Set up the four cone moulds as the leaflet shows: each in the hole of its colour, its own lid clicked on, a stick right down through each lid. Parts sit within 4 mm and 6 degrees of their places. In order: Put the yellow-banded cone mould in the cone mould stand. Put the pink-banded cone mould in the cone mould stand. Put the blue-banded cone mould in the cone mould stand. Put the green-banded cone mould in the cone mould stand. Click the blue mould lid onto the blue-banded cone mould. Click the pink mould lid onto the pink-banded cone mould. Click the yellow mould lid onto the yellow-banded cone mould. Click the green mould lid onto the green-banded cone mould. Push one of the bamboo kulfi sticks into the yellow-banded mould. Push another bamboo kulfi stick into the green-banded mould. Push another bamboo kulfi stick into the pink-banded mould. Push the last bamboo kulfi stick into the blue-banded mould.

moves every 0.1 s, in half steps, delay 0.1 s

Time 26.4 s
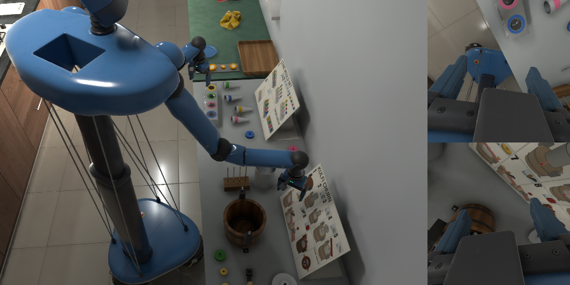C548 R582842483500600500585500447094e504789502 L478816643500600500585500447094e414782602

hold
R499494507500502500500 L493500503502500499500
R494488518501504497500 L482498510504500498500
R489476537501508497500 L463498520507500495500
R484462561500514496500 L444498532512500493500
R481458579502518495500 L426498541516500491500
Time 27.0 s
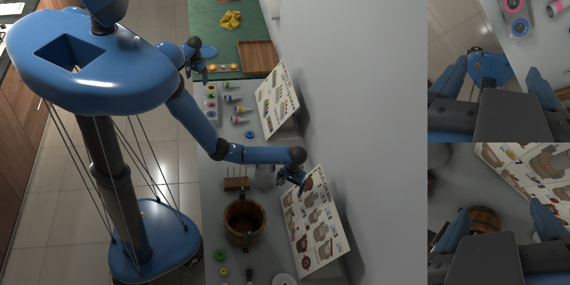C548 R580837491502600500581498442094e501791505 L471816647503600506585500447094e408786601

R477458590504520494500 L416496548517500489500
R475470597503522492500 L412498549519500488500
R474488600501522493500 L412498549520500490500
R475498597502520495500 L412498549520500490500
R479500591504518494500 L414498549518500490500
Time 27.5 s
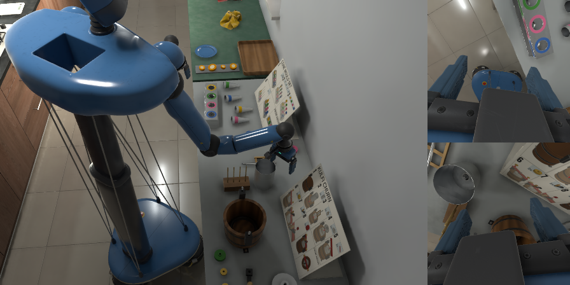C548 R573830518509600501568494427094e492796514 L447815661515596523585500447094e390796596

R484500572505514496500 L419500545518500490500
R489500546503510497500 L424498542518500490500
R495498524 L441498531512498493500
L463498520509498496500
L480498510
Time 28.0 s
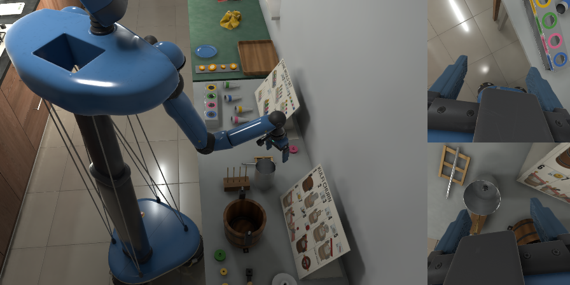C548 R571830529513599502561493421094e489797518 L429815671522591535585500447094e379799591

R502502499 L493500503502500499500
hold
hold
hold
B501501499
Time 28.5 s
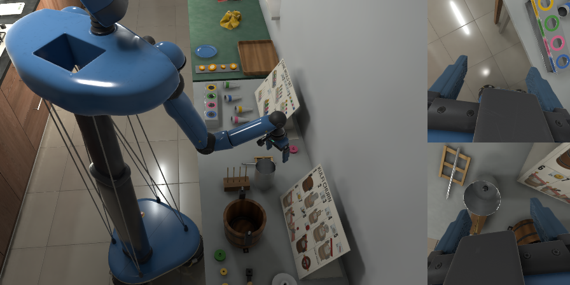C548 R571830529512599502561494421094e489797518 L428815672522591536585500447094e378800591

B505503497
B510506494
L502502504 B515508492
B519511489
B523513486
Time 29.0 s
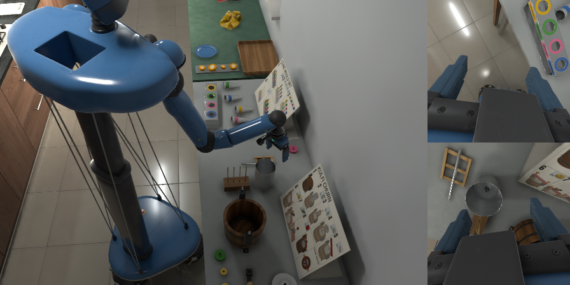C548 R571830532512599502559494420094e489797522 L432815678523590536584500445094e380800598

B527515484
B530517483
B533519481
B535519479
B536520479
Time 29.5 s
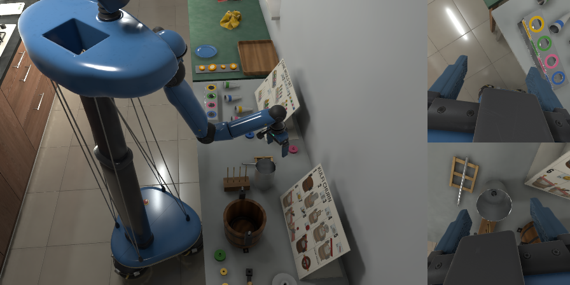C548 R572830539513599501554494416094e490797536 L444815695526590534580500439094e387800619

B536521479
B537521478
B536520478
B534519480
B532518481
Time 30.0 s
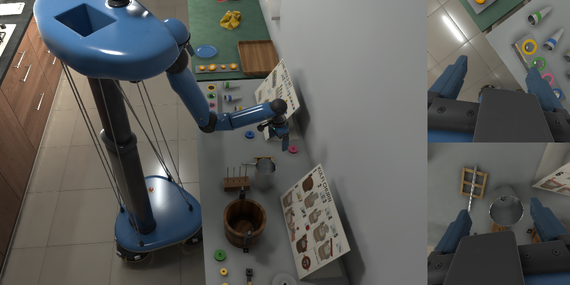C548 R575830549512599499547494412094e492797551 L460815714528591531574500433094e396800643

B530516482
B527515484
B523513487
B519511489
B515509491
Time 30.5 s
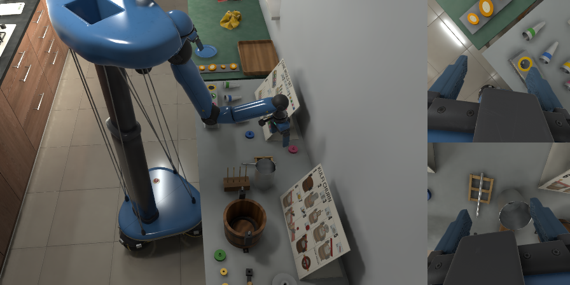C548 R577830555512599499541494409094e494797562 L472815727530591530570500429094e404800659

B510506494
B505503497
hold
hold
hold
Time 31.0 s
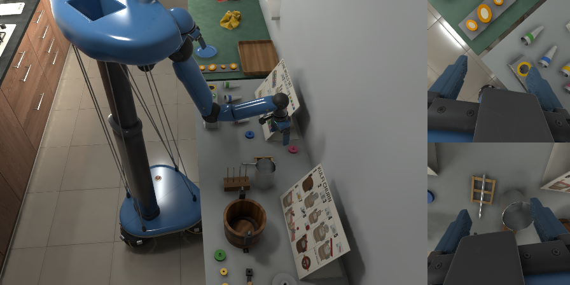C548 R577830556512599499540494409094e495797564 L474815729531591529569500428094e405800663

hold
hold
hold
R500504500 L500504500
R499516498e500516500 L499516498e500516500
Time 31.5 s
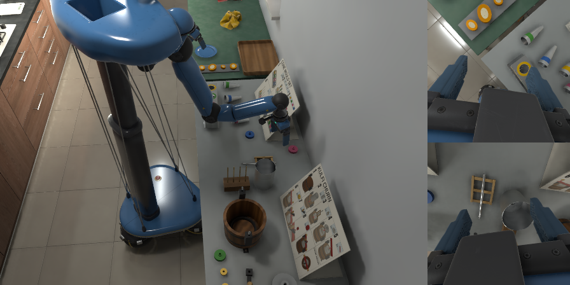C548 R577831556512599499540494409094e494797564 L474815729531591529570500428094e405800662

R499530498e500534500 L499530498e501534502
R500544500e500544500 L500542500e500544500
R501552502e498544501 L501550502e497544497
R500550500e498542501 L500550500e497542497
R500542500e498540501 L500544500e499540498
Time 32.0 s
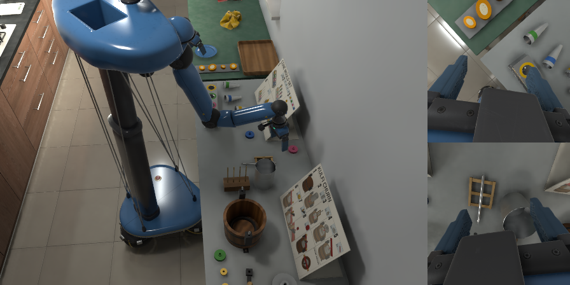C548 R577843556512599499540494409094e494808564 L474827729531591529570500428094e405810662

R500536500e500540500 L500538500e500540500
R498538501e500540500 L497540499e500540500
R499538498e500540500 L499538498e500540500
R500538500e500540500 L500536500e501540502
R500528500e502540499 L500528500e504540505
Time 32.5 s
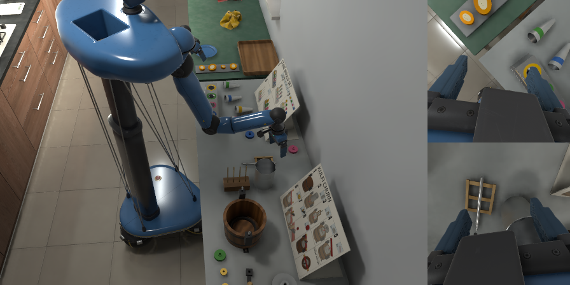C548 R577854556512599499540494409094e494819564 L474838728531591529569500428094e405822662

R500514500e504526500 L500516500e504526505
hold
hold
hold
hold
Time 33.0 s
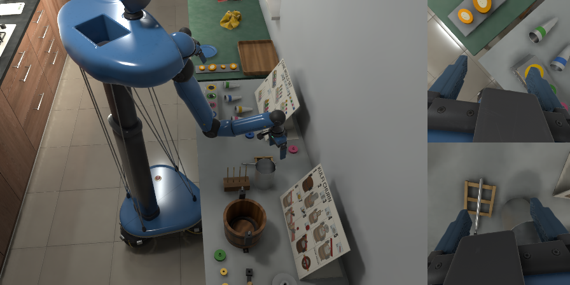C548 R577855556512599499540494409094e495822564 L474840729531591529570500428094e405825662

R494500511500500500469
R487500527502502499500
R477500549501504497500
R466500570502504495500
R459500584502504495500
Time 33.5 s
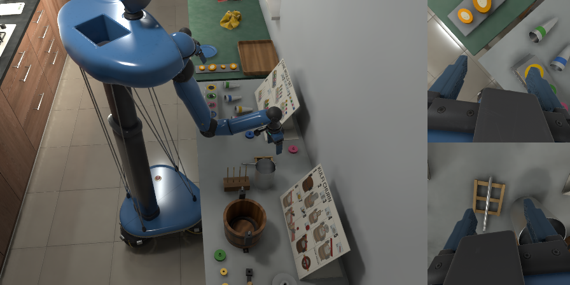C548 R573856566514599499538494408063e489824567 L474840728530591530570500428094e405825662

R456498592503506497500 L498498501
R454498593505506496500
R456500592505506496500
R457502594503506497500
R457502594505504496500
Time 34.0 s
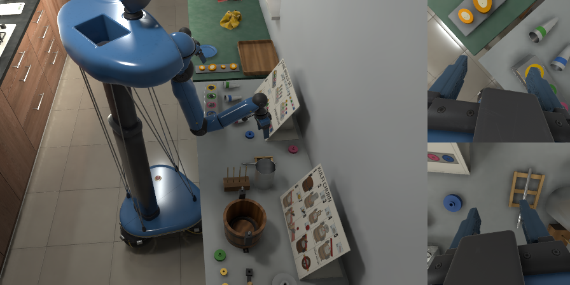C548 R560855592519598501533494406063e478827572 L474840729531591530570500428094e405825662

R455500595504504494500
R454500593505506496500
R457498594505506496500
R457500594505506496500
R457506594505504496500
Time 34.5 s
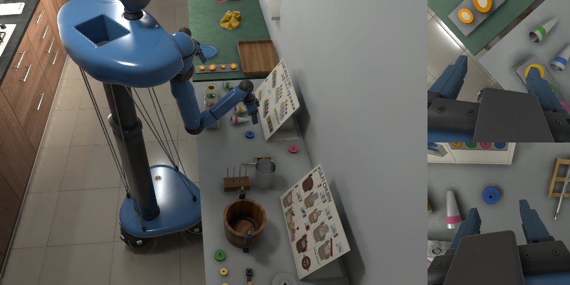C548 R548855618524597503527496404063e473827575 L474840729531591530570500428094e405825662

R456510592503504497500
R456516592505506496500 L500500500
R458524591505506496500
R459532589505506496500
R460538586504506494500
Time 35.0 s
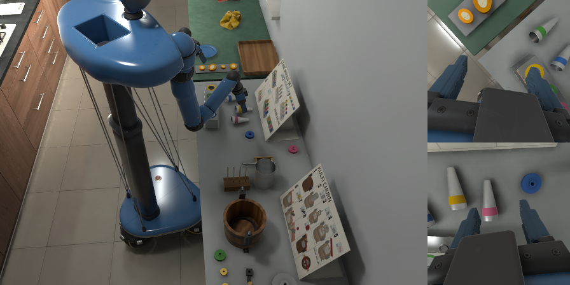C548 R536861643528596504522498402063e472827580 L474840729531591530570500428094e405825662

R460542586504506494500
R461544583505504496500
R468546574505504496500
R476546562503504497500
R490538539
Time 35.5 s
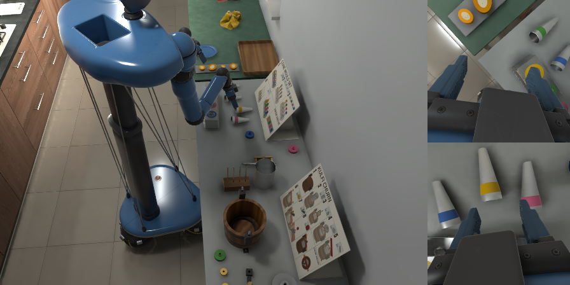C548 R527873665534594505517499401063e473825590 L474840729531591529570500428094e405825662

R502528516502502499500
R505516502
hold
hold
hold
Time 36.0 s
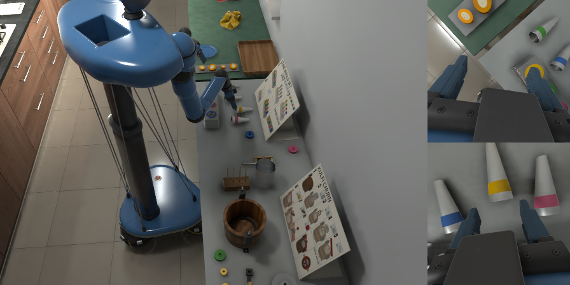C548 R527877667534594505516500401063e473825591 L474840729531591529570500428094e405825662

R502506499501498497500
R506514500503498492500
R510526498503496486500
R512534497503494481500
R514540498503496486500
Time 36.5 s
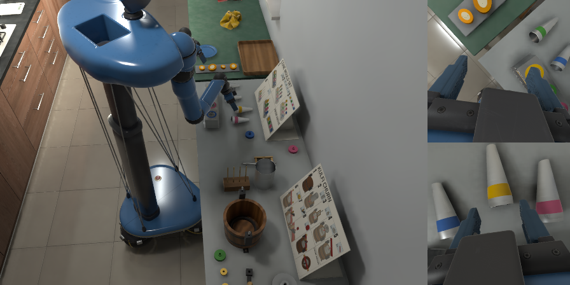C548 R529883666543590508519500402063e472825589 L474840729531591529570500428094e405825662

R518540501503498492500
R519534503
R514524503
R507512501
R502502499499500498500
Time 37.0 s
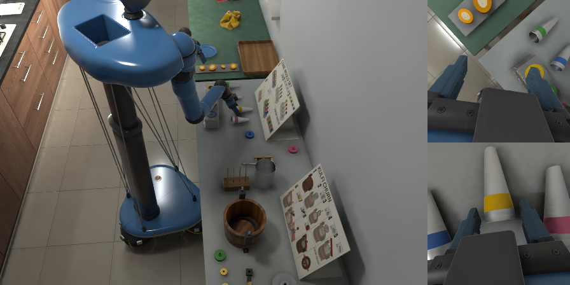C548 R533891667546589509519501402063e473825590 L474840729531591529570500428094e405825662

hold
R498498501500500500468
hold
hold
R500500500
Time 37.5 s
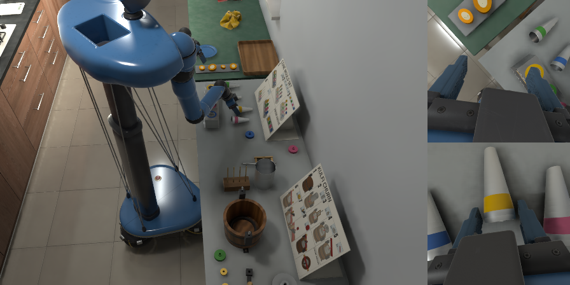C548 R533891667546588509519500402045e473825590 L474840729531591529570500428094e405825662

hold
hold
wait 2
R500488500
R498472501501502502500
R492456506502504510500
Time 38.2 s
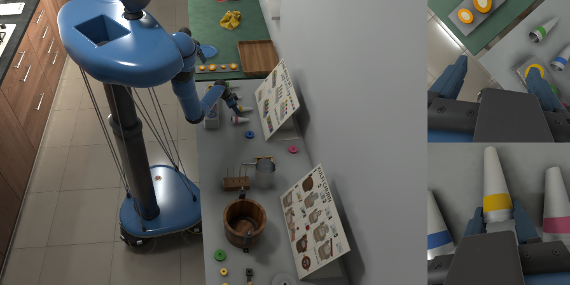C548 R533888667546589509519501402044e473825590 L474840729531591529570500428094e405825662

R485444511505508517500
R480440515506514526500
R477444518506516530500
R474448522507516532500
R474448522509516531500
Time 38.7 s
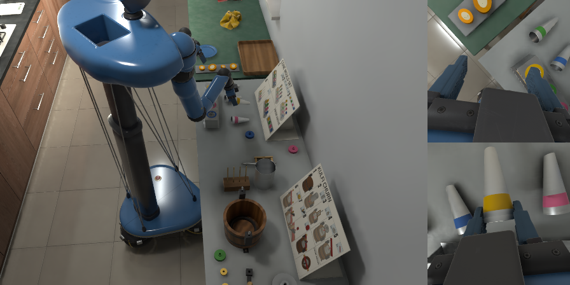C548 R527873671525596511506510401044e476823594 L474840729531591529570500428094e405825662

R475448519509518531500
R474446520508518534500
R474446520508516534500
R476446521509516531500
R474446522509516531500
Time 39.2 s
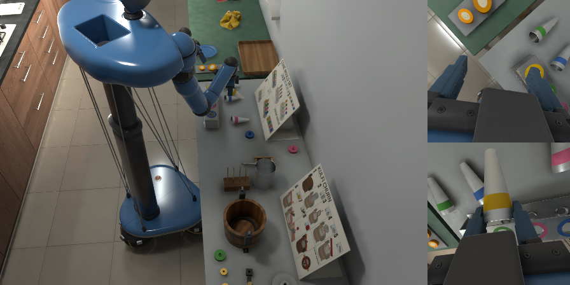C548 R520858677497598517486517402043e482820600 L474840729531591529570500428094e405825662

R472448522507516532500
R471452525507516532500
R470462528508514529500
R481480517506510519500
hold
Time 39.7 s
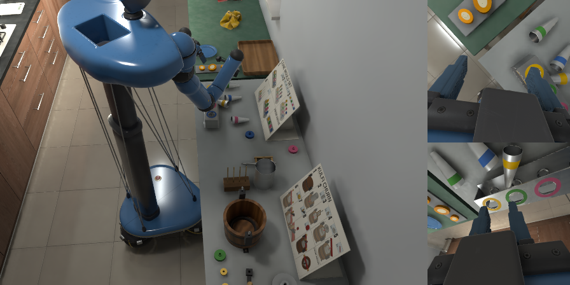C548 R513847683475593526468517407031e486817604 L474840729531591529570500428094e405825662

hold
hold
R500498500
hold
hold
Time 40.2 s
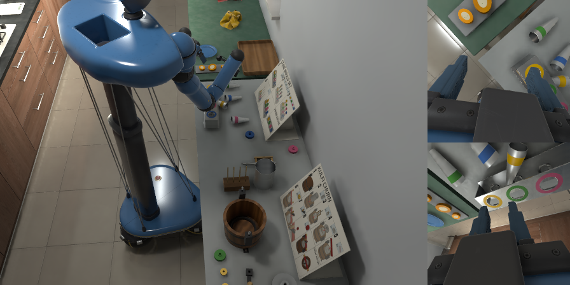C548 R513847683475593526468517407031e486817604 L474840729531591529570500428094e405825662

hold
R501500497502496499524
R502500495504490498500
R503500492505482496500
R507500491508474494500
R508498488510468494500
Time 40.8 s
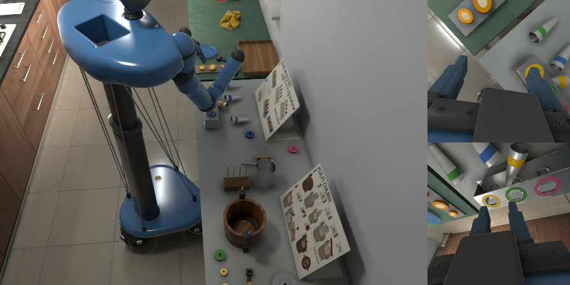C548 R514847682474593526478521405038e487817603 L474840729531591529570500428094e405825662

R510498487510466494500
R508500488510464494500
R506500489510464494500
R507500491512466493500
R507498491512466493500
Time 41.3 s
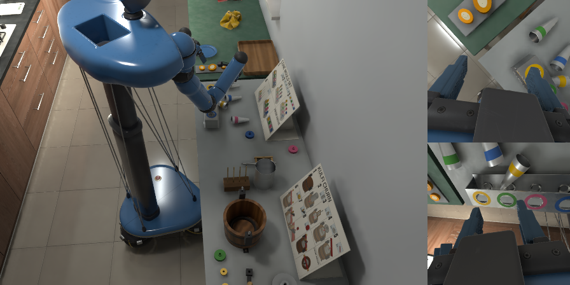C548 R516847679471592527512531406055e488818602 L474840729531591529570500428094e405825662

R505498491512466493500
R504500494512466493500
R504500494512466493500
R504498494512466493500
R502498495512466493500
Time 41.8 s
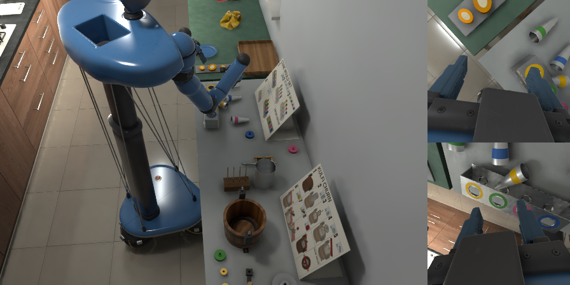C548 R518847677468591528544540420055e489818601 L474840729531591529570500428094e405825662

R500500496512466493500
R500500496512466493500
R503500497514466492500
R503498497514466492500
R501498497514466492500
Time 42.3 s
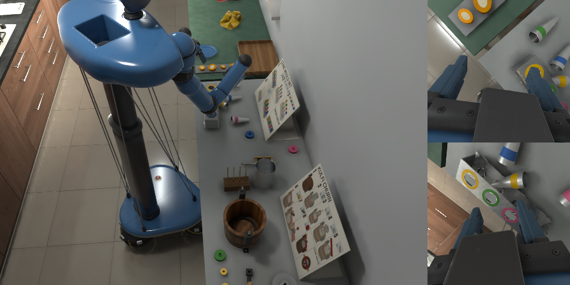C548 R518847676466590528570544444055e490818600 L474840729531591529570500428094e405825662

R501498497515466494500
R503500497515466494500
R503500497514468492500
R500500496514468492500
R500498496516466491500
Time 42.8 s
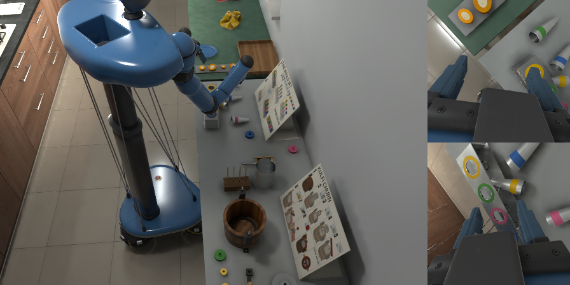C548 R519847675463588529587544476055e490818600 L474840729531591529570500428094e405825662

R501498497516466491500
R503500497516468491500
R503500497516468491500
R503500497516468491500
R501500497517468493500
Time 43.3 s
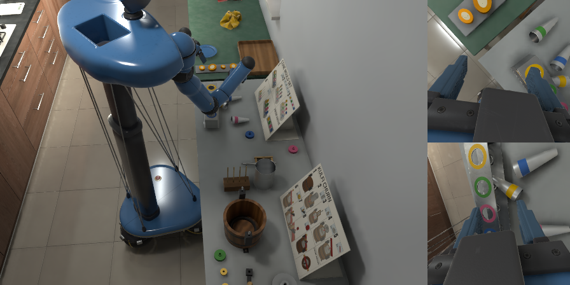C548 R519847674461587530592537512055e491818599 L474840729531591529570500428094e405825662

R502506495517468493500
R504516494516468491500
R503530492516468491500
R503540492516468491500
R507552491518468490500
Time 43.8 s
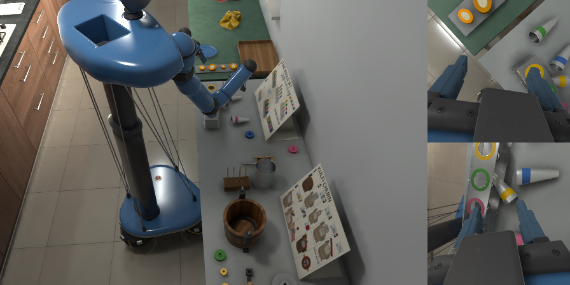C548 R520852673458585531585526545055e491818598 L474840729531591529570500428094e405825662

R508564488518468490500
R508570488518470490500
R507574491520470490500
R501570493518472490500
R497560497516474491500
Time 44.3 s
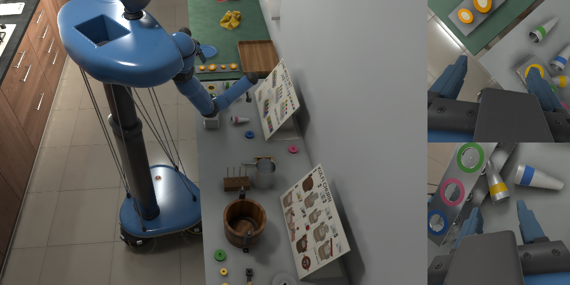C548 R522871670456583533569509572055e491819595 L474840729531591529570500428094e405825662

R493542503510482494500
R492524506507490495500
R495510504503494497500
hold
R500498500
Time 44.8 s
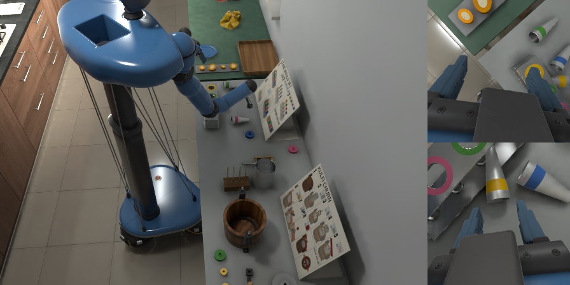C548 R521879671455583533559500581055e491819596 L474840729531591529570500428094e405825662

hold
hold
R496504502503500503500
R493512505505500507500
R486522508509500511500
R481530512511498517500
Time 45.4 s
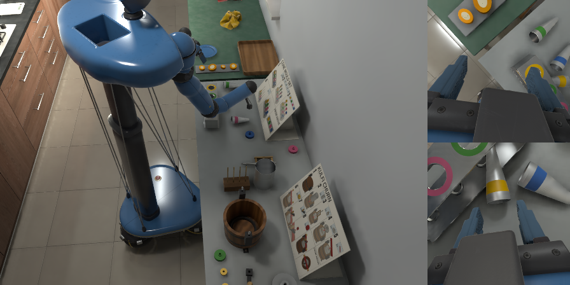C548 R519881671452580535559500581055e491819596 L474840729531591529570500428094e405825662

R478534516510498513500
R476534516
R478528514501500502500
R483520511
R492510506
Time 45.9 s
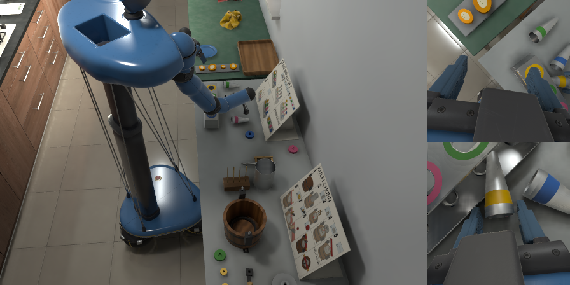C548 R514890675445574539558500581055e494817600 L474840729531591529570500428094e405825662

hold
hold
R499500498500500500476
hold
hold
hold
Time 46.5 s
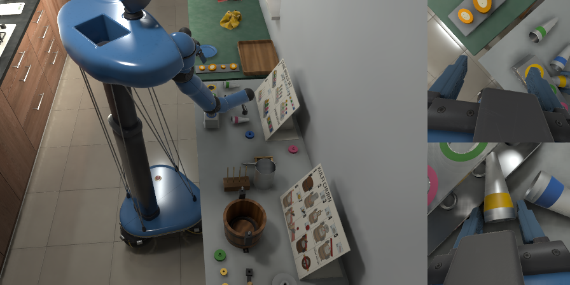C548 R513891676445574539558500581052e493817600 L474840729531591529570500428094e405825662

hold
hold
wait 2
R507492495
R517484489
R528482480
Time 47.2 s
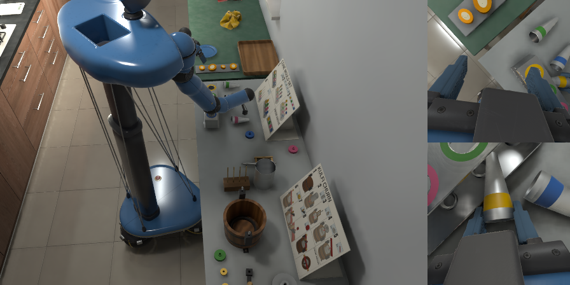C548 R514889675445574539558500581044e494817599 L474840729531591529570500428094e405825662

R539484473
R547488467
R547488467500502500500
R532472478494508502500
R513452495490514506500
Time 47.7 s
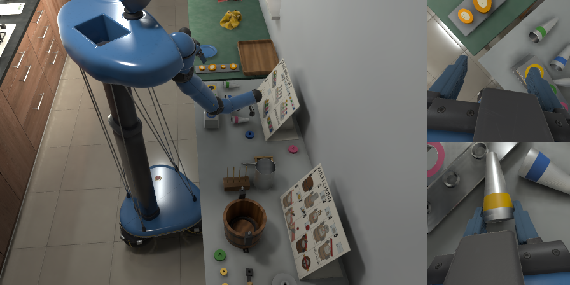C548 R525885667446574540560501580044e498816596 L474840729531591529569500428094e405825662

R492434512485520511500
R476424525482524514500
R470420532482526514500
R470420532482528514500
R471424529481528517500
